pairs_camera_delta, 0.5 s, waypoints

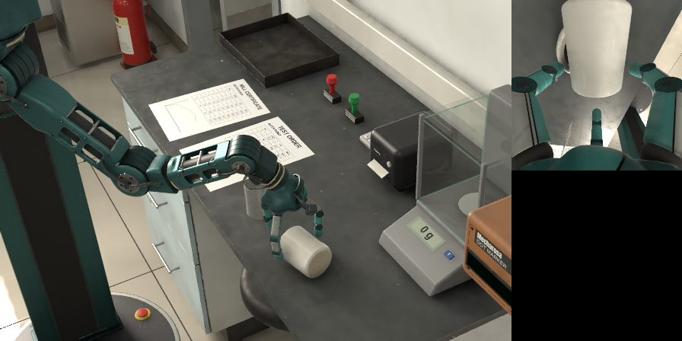R 74 145 1849, 12 82 55, -98 18 -5, 109, tips 0 -63 153, 54 31 153, -54 31 153. Camera 1278, -8 -80 -60

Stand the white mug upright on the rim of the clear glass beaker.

position x=+1 y=+6 z=+5 rotation rx=+0.0 ry=+0.0 rz=-0.2 grip=-14 thumb thumb_x=+0 thumb_y=+6 thumb_z=+0 index index_x=-8 index_y=-5 index_z=+0 middle middle_x=+8 middle_y=-5 middle_z=+0
